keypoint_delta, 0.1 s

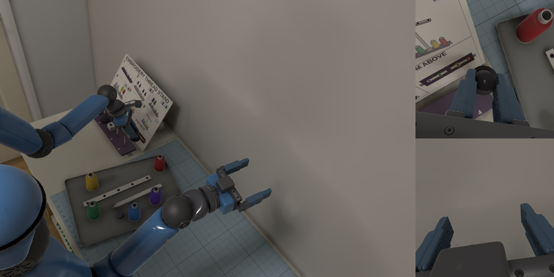R 239 679 506, 87 -9 48, 48 0 -87, 94. L -144 1077 982, 47 88 -2, -2 -1 -100, 25. Base. Camera 1198, 12 73 67, 99 -17 0

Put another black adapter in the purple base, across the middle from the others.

R500500500 L463494531503502515498501499 B500500500
